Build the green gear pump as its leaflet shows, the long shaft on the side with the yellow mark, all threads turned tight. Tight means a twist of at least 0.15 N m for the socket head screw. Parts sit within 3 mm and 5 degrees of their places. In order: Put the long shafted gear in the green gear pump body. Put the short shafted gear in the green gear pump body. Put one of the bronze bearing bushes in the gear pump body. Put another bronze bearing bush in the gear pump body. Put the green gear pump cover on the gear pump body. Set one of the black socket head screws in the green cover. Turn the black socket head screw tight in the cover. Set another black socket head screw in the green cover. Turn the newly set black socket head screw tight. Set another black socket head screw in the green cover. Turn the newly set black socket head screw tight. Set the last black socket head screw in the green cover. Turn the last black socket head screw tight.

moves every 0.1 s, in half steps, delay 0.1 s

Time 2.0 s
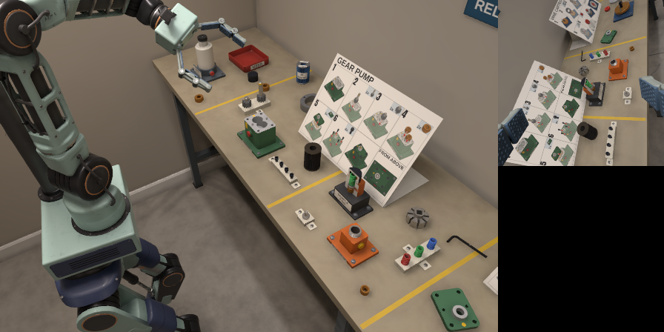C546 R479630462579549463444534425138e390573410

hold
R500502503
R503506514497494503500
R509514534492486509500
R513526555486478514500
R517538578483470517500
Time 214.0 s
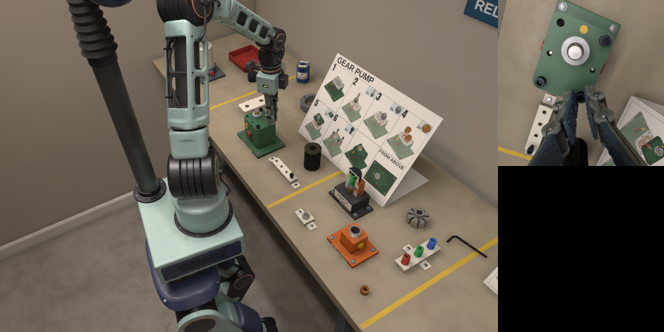C546 R506707509500600500549500587012e461587453

hold
hold
hold
R500502500499538499500
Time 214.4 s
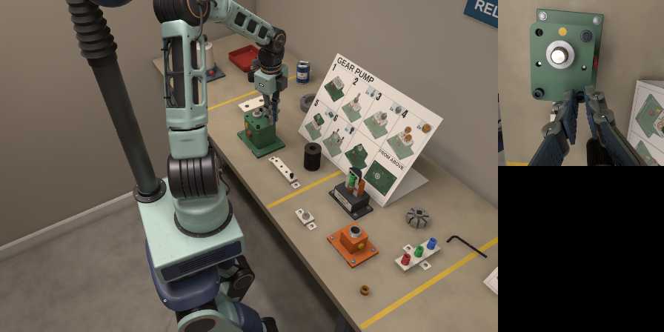C546 R506707509499600500565500576011e459588454

R500502500499578499500
R500502500500592500500
R500502500500586500500
R500502500500554500500
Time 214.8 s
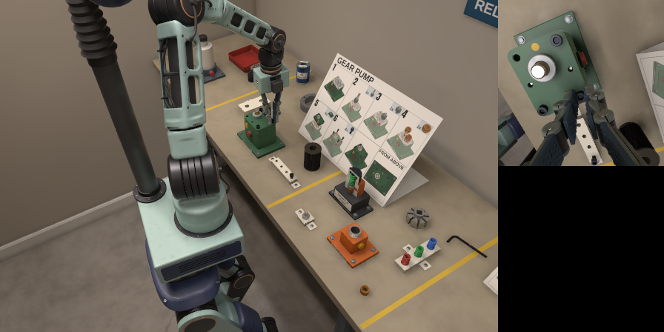C546 R506707509500600500597500525012e455589457

hold
hold
hold
R500502500500500500510
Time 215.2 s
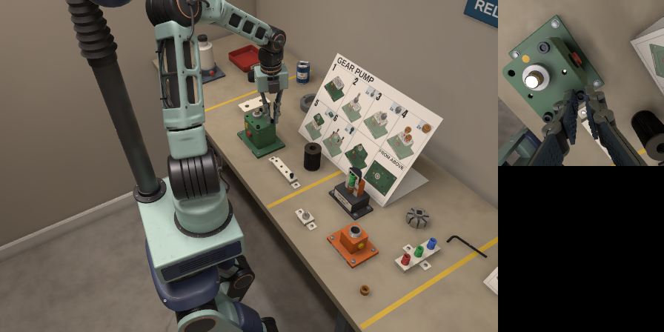C546 R506707509500600500599500516011e454590457

R500502500500500500508
hold
hold
R497502500501500499500
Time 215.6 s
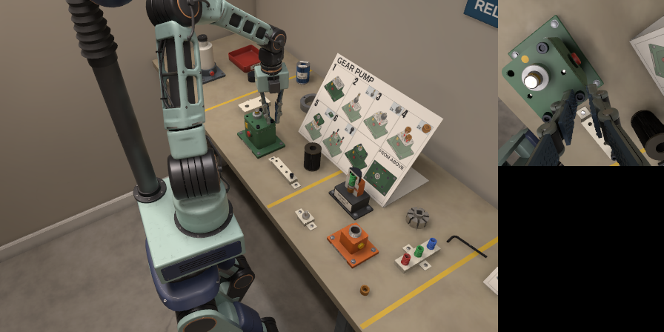C546 R506707509500600500599500516019e454590457

hold
hold
R500502500
hold
R500496500e494502503
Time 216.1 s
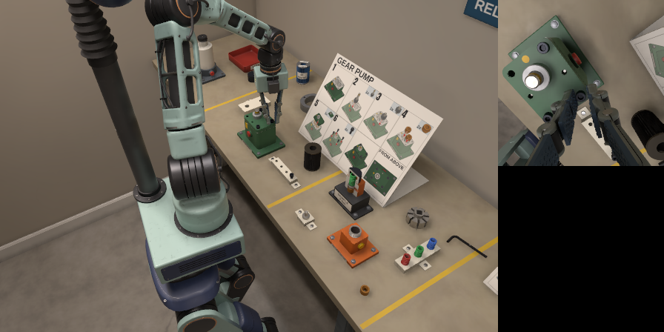C546 R506707509500600500599500516019e454589457

R500482500
R499466501500498500500
R500456500500496500500
R500460500500486500500
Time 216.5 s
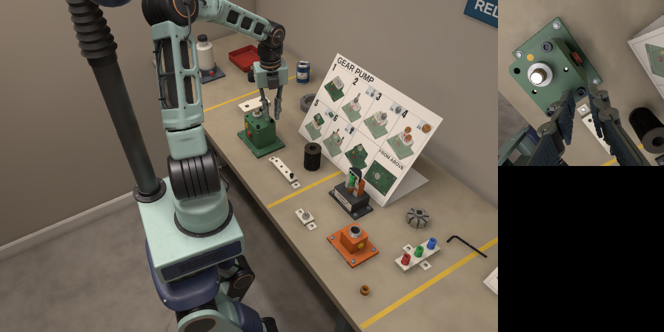C546 R506701509500600500599500517020e453587454

R497474500500468500500
R494484497499452501500
R491488494500444500500
R489492494500442500500
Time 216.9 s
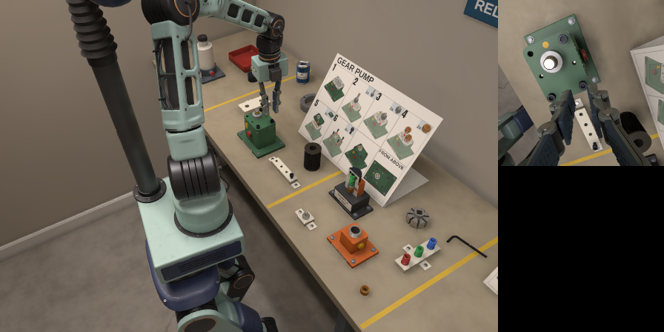C546 R505696508500600500588500548020e455585449

R486494492500442500500
R486496492500442500500
R484498490500442500500
R484500490500442500500
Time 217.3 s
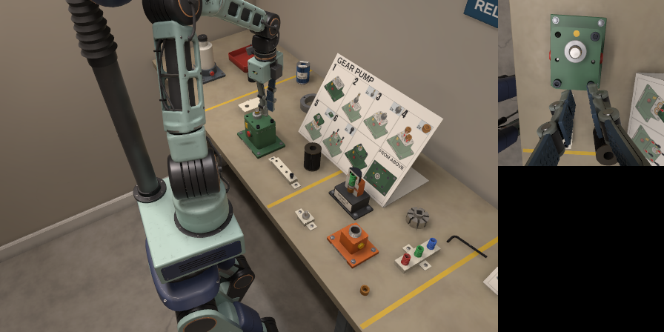C546 R502695507500600500563500578020e456583446

R486500492500442500500
R486500492500442500500
R484500493500442500500
R484502490500442500500
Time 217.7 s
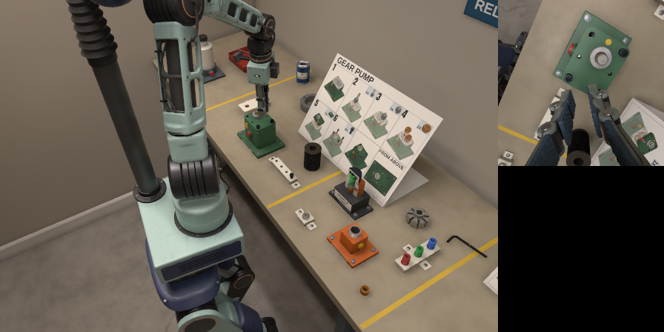C546 R499695505500600500518500598020e459580440

R484504490499442501500
R487506493500442500500
R487510493500442500500e499498496
R490512493500448500500
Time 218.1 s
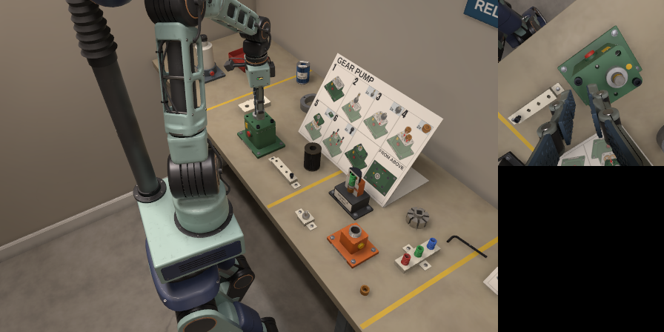C546 R496697503500600500479500598020e460579438

R494516497500456500500
R499520499500472500500
R499528499
R500524500500498500500
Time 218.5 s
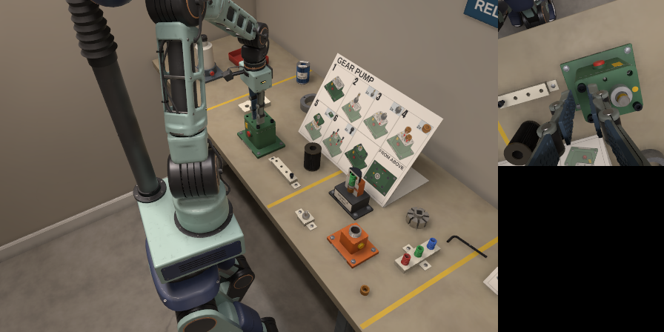C546 R495702502500600500452500588020e460580440

hold
hold
hold
R499510501
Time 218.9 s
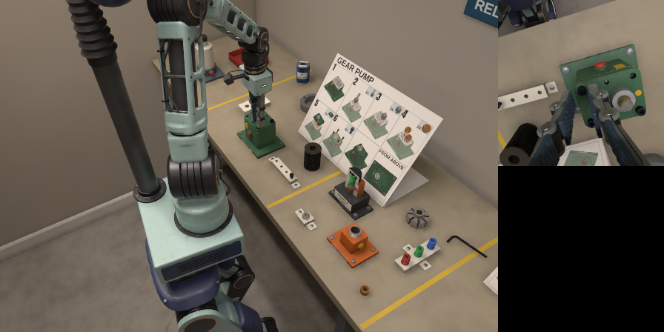C546 R495703502500600500452500588020e460580441

R499518501
R500520500
R500518500
R500512500
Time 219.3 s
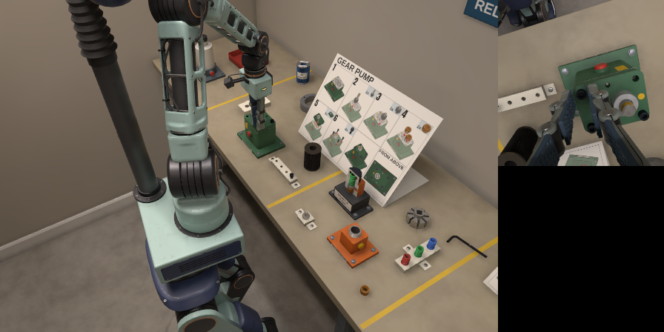C546 R495707503500600500452500588020e460582444

hold
hold
R499500499500500500480
hold
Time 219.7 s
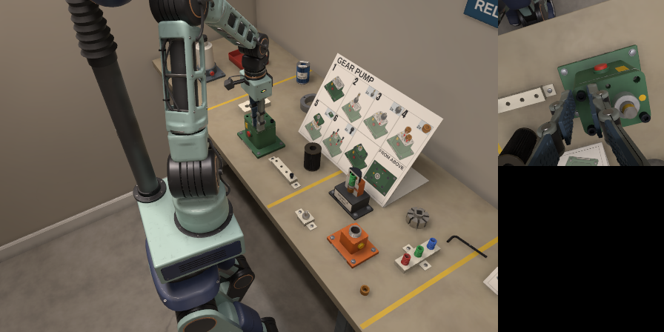C546 R495707503500600500452500588020e460582444

R500500500
hold
hold
hold
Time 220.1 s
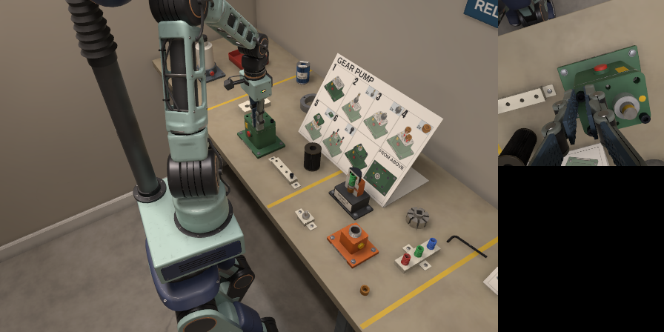C546 R494707503500600500452500588012e460582444

hold
hold
R501500499500546500500
R501500499499594501500
R501500499499610501500
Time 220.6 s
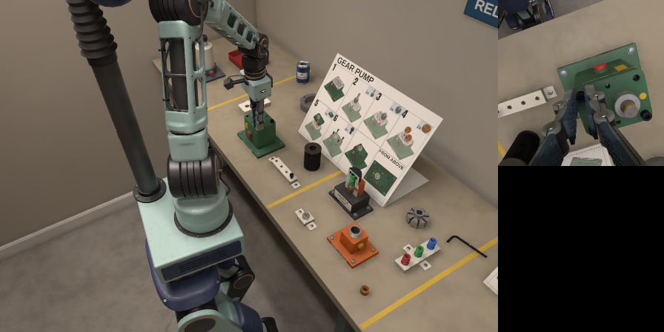C546 R494708503500600501465500594012e460582444

R501500499499606501500e473506513
R501500499499566499500
R500500500499522499500
hold
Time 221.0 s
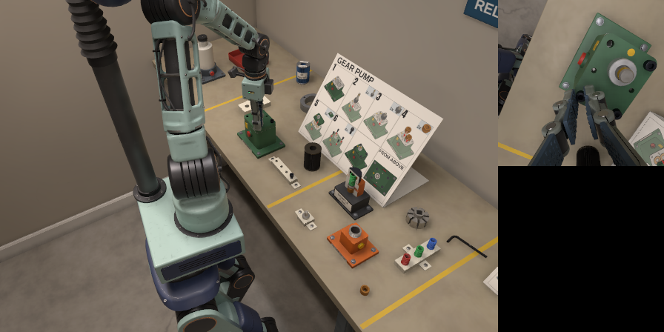C546 R495708503500600500532500595011e455583446

hold
R500500500500540500500
R500500500500578500500
R500500500499592501500
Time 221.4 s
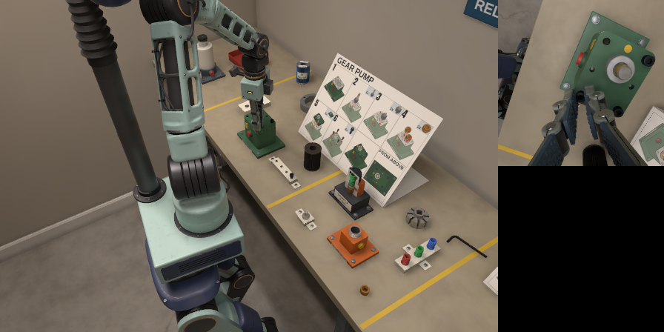C546 R494708503500600500544500590012e454583446

R500500500499588501500
R503500500499556501500
hold
R501500499500504500500
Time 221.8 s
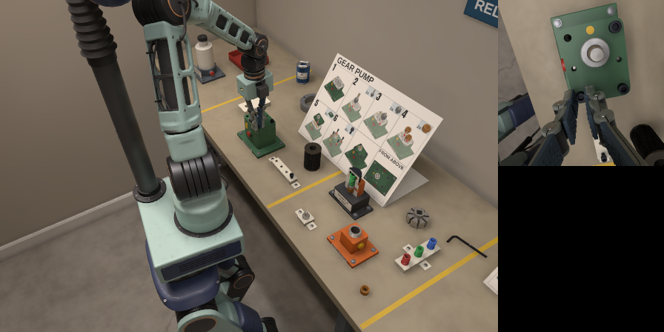C546 R494708503500600500586500551011e450584448

hold
hold
R503500500500500500510
R503500500500500500508
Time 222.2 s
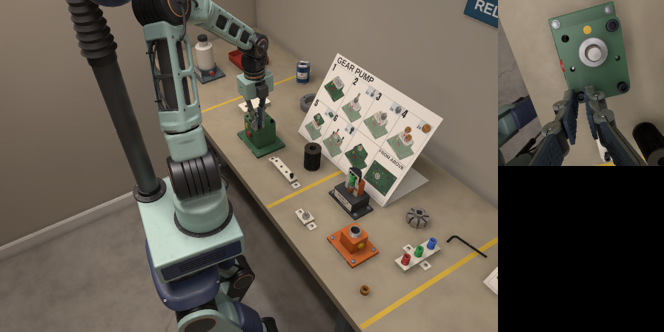C546 R494708503500600500586500550011e450584448

hold
hold
R501500499
hold
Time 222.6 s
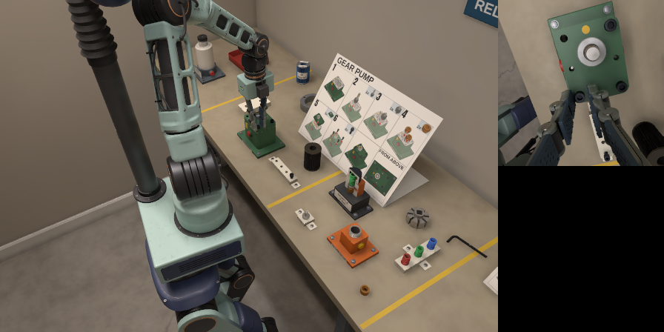C546 R495707503500600500587500550020e450584448

hold
R500490500
R500476500
R500460500
R501452496499500501503
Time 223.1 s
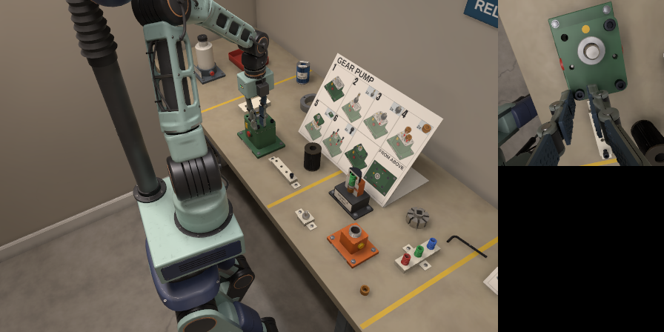C546 R495704503500600500586500550020e451582445

R514452480
R529456459500500500500
R542470434
R551484422
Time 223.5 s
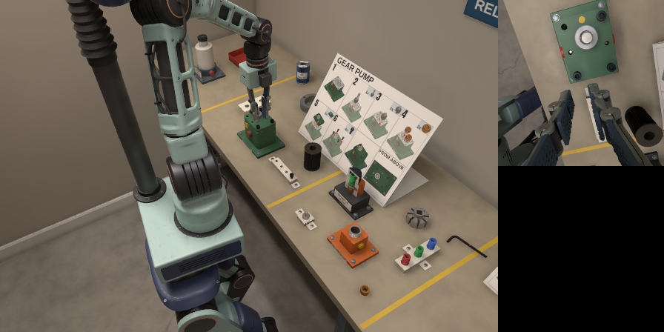C546 R498695498500600500586500550023e453579437

R557498416
R556508417
R551526422499502499500e513498487
R547548429
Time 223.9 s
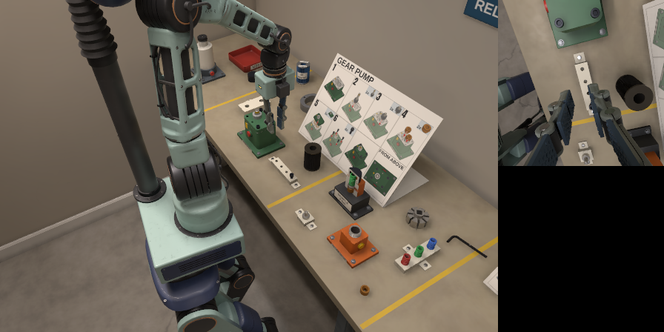C546 R511694478500600501587500550023e460575425

R535570444
R528584460
R517586477499502499500
R508576489
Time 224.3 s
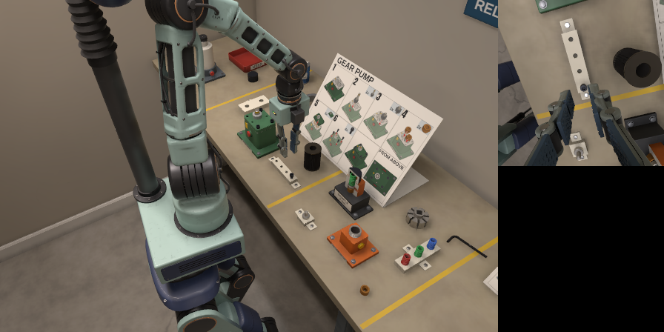C546 R517708467500600500587500550023e462578434

R503556494
R500532497
R499514499
hold
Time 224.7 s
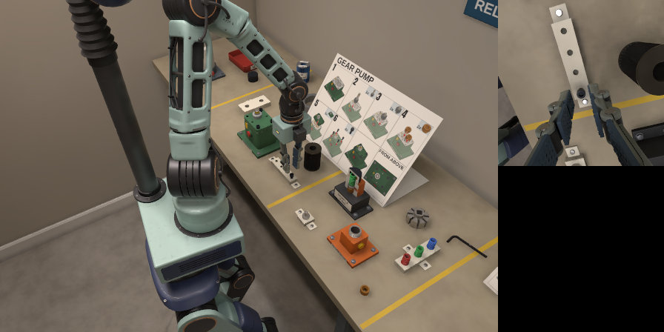C546 R519720466500600500587500549023e466583445

R500500500
hold
R500502500
R500510500
R499520501
R499524501
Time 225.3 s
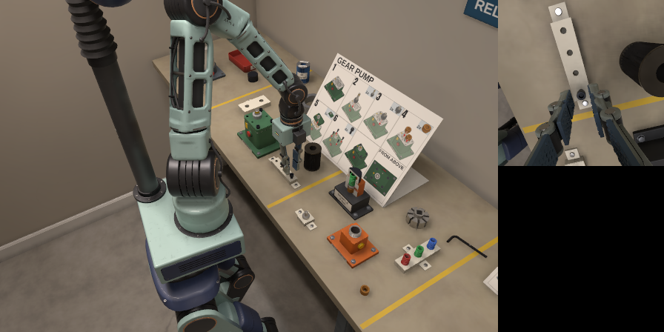C546 R519722466500600500587500549023e467584447

R499524499
R499514499
hold
hold
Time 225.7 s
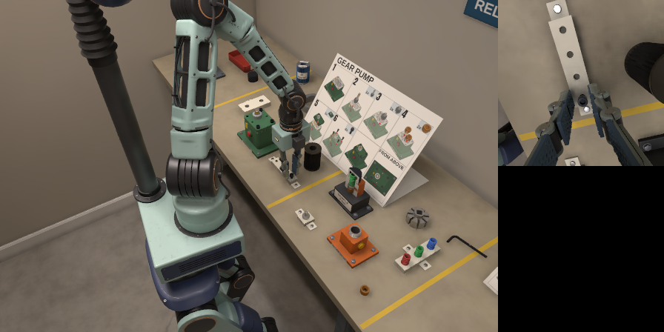C546 R518726466500600500587500549023e469585449

R500500500500500500477
hold
hold
hold
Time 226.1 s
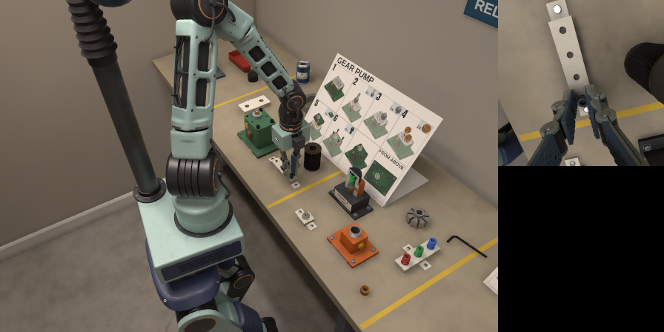C546 R518726466500600500587500549012e469585449

hold
hold
hold
hold
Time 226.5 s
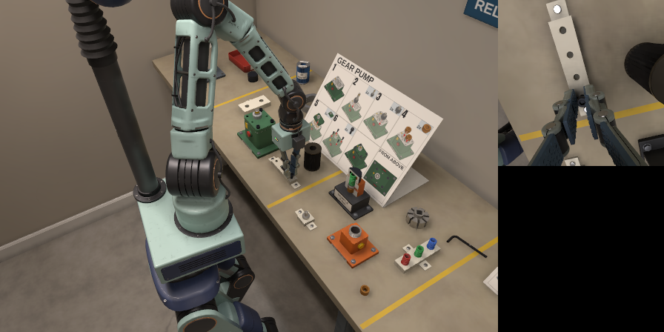C546 R518726466500600500587500549012e469585449

R501490501
R501482501
R500476500
R500470500
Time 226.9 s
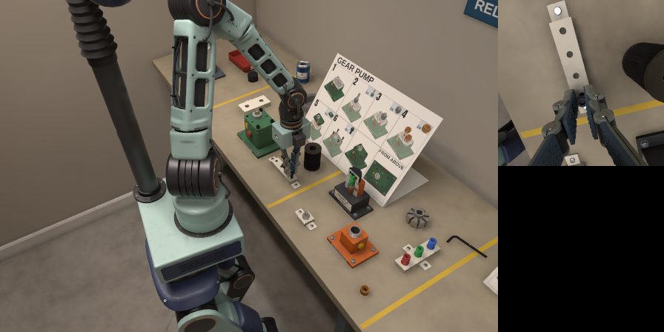C546 R518724466500600500587500549012e468584448

R500458500500496500500
R499448501500488500500
R496438504500474500500
R494432509499462501500
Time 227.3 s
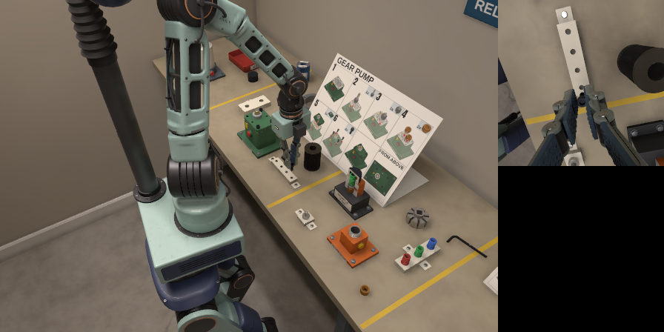C546 R518712466501600500582499558012e464579436

R489428517499452501500
R482426530500446500500
R474434541500446500500
R465444553499444501500
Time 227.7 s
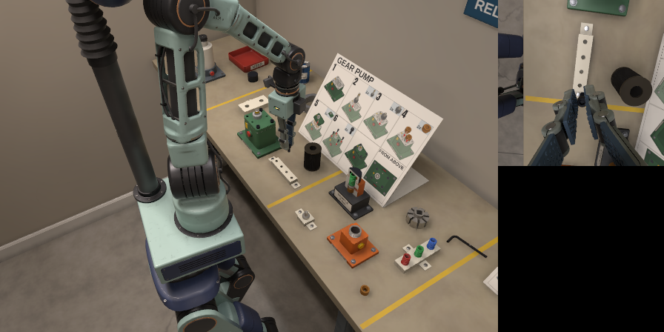C546 R515698471501600500558499581012e463575425

R458458563499444501500
R456472566500446500500
R454484570501446501500
R451492573501446501500e481508540
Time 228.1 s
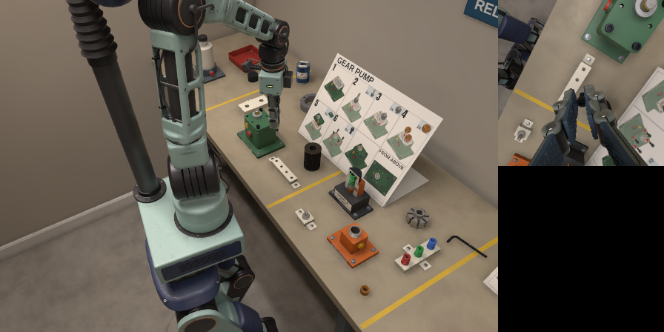C546 R505689486500600500515500599012e460575424

R451498573501444501500
R451500573500444500500
R454504570501446501500
R453508571501446501500
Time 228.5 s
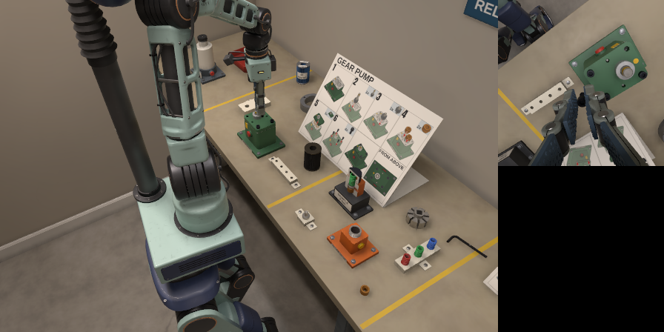C546 R494689502500600499472501596012e456578435

R454512570501448501500
R458516563501450501500
R468524547503458500500
R481532531503470500500
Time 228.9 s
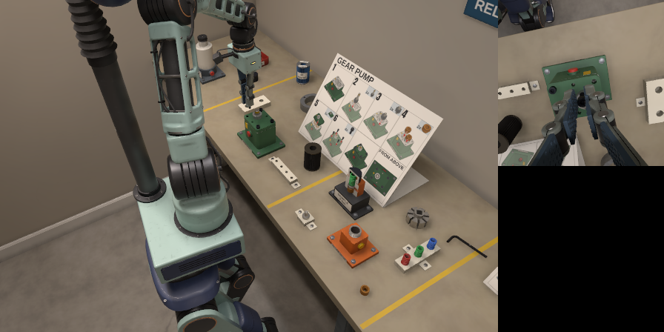C546 R486692515500600499442501581012e455581443

R492532514501484501500
R499526504
R500514497
hold
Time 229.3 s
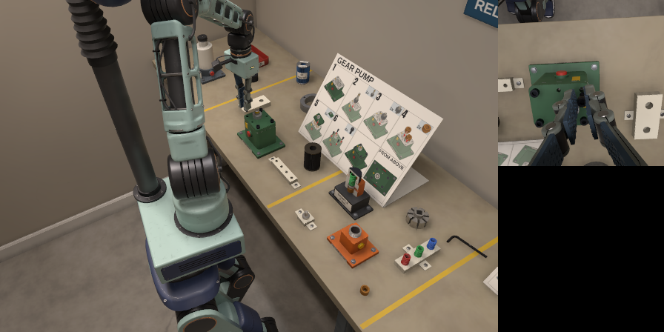C546 R484698518499600500434500575012e455584448

hold
hold
R501508501
R501516501
R500522500
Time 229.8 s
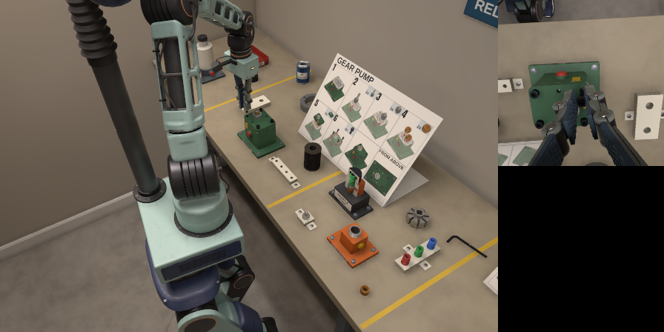C546 R484699518500600500434500575012e455584448

R500522500
R500520500
R500518500
R500518500
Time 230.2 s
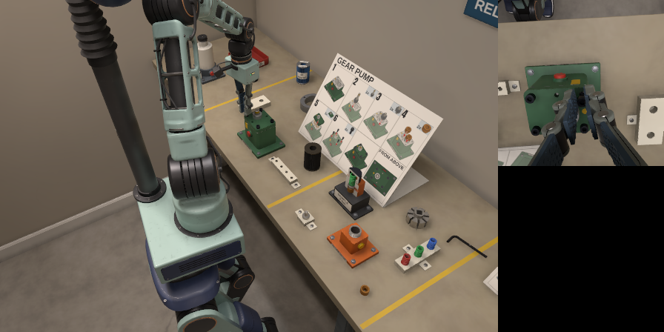C546 R484704518499600500434500575012e455586451

R501516501e492506509
R500510500
hold
hold
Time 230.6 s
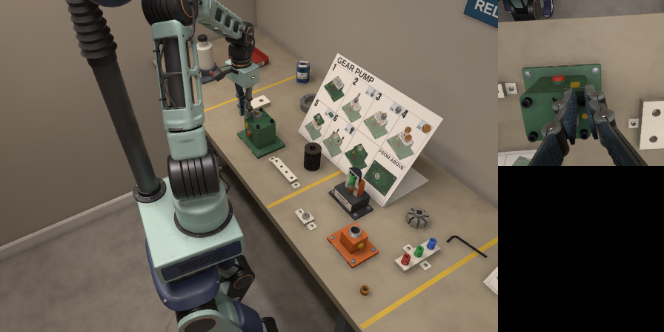C546 R484706518499600500434500575012e454586452

R500502503499550499500
R499502504499600499500
R500502506500618500500
R502502507500620500500
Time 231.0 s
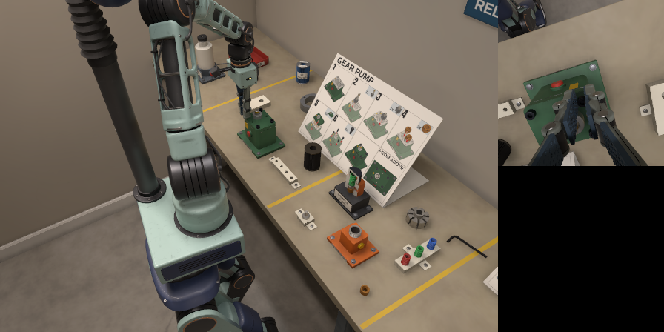C546 R484706518500600500464500593012e451587453

R504502507499618499500e461518517
R506502506499618499500e458520518
R506502506500620497500e461520517
R507502504500614497510e463520517
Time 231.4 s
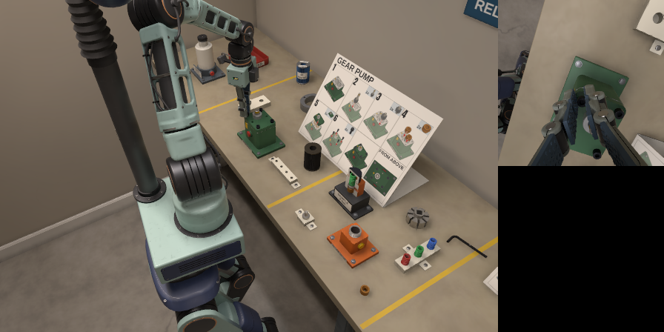C546 R484706520499600500560500580012e442592457

R506502503500568500507e478514512
R504502501500524500500
hold
R497498500501492499500
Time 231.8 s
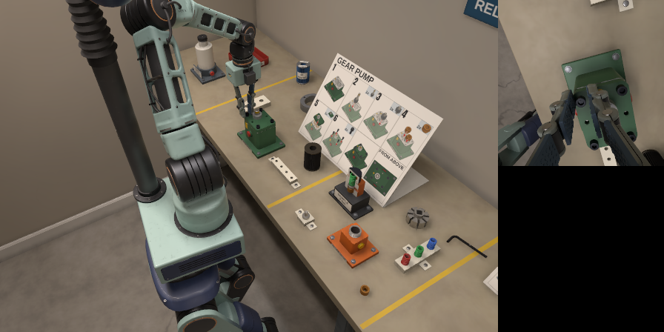C546 R485707520499600500588501548019e439594459

R497500497501450499500
R496500496500406500500
R497498494500386500500
R497498494500384500500
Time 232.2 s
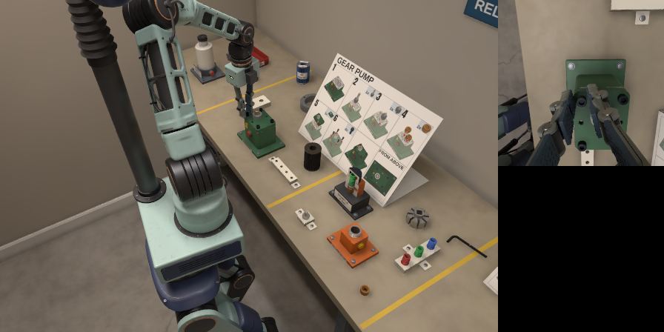C546 R484707520500600500555500583019e445590456

R498500493500382500500
R498500493500382500500e528488488
R501500493500384500500
R501500496500390500481
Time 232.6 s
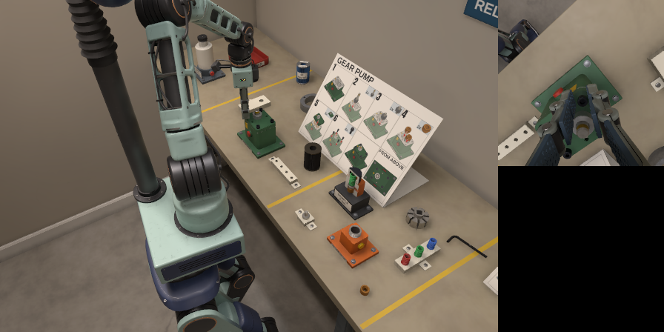C546 R484707518500600500470500595019e451587453

R503500497500430500500
hold
hold
hold
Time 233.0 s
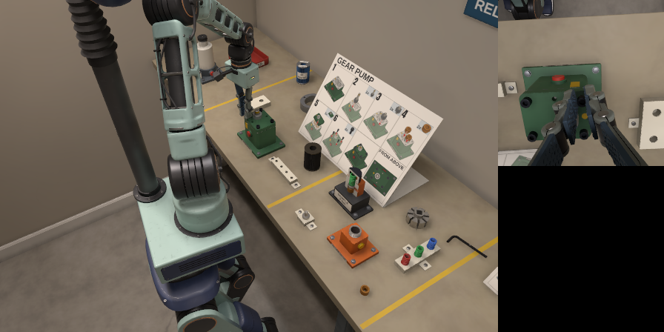C546 R484707518500600500433500575012e454586452

R501498499500500500500
R500498500500508500500
R499498501500550500500
R499498504500594500500
